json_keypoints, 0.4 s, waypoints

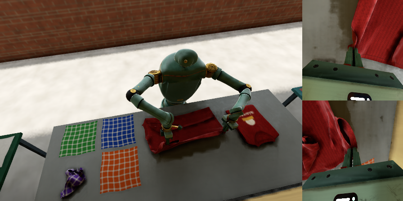R 626 -229 960, 36 0 -93, 93 3 36, 4. L 559 247 874, 13 -10 -99, -97 -21 -10, 4. Base. Camera 1024 -358 1955, -62 5 -78, 13 99 -4
{"right": {"points": [582.1, -229.1, 1071.6, 614.4, -229.6, 955.4, 637.0, -228.8, 964.3]}, "left": {"points": [544.2, 259.3, 992.6, 547.9, 245.0, 873.0, 571.0, 250.0, 875.4]}, "base": [0.0, 0.0, 0.000]}

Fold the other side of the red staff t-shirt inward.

{"right": {"points": [529.3, -232.2, 1079.6, 560.8, -231.7, 963.1, 584.7, -231.0, 972.3]}, "left": {"points": [525.3, 261.7, 993.7, 531.1, 245.8, 874.2, 556.1, 247.6, 877.8]}, "base": [0.1, 0.0, 0.000]}
